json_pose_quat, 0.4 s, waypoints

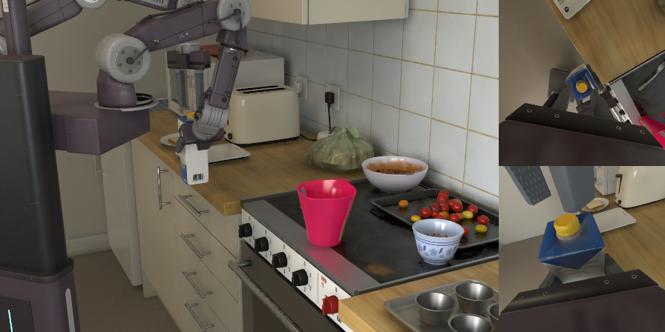R 392 -188 135, 62 57 -54, 68 -73 0, 67. L 380 -198 266, -1 0 -100, -2 -100 0, 42. Camera -1232 -1008 636, 89 35 -30, 36 -93 -2
{"right": {"position": [0.392, -0.188, 0.135], "rotation": [0.176, -0.817, -0.320, -0.447], "gripper": 0.067}, "left": {"position": [0.380, -0.198, 0.266], "rotation": [0.000, -1.000, 0.011, 0.003], "gripper": 0.042}}

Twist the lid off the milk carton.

{"right": {"position": [0.392, -0.188, 0.136], "gripper": 0.057}, "left": {"position": [0.378, -0.198, 0.243]}}
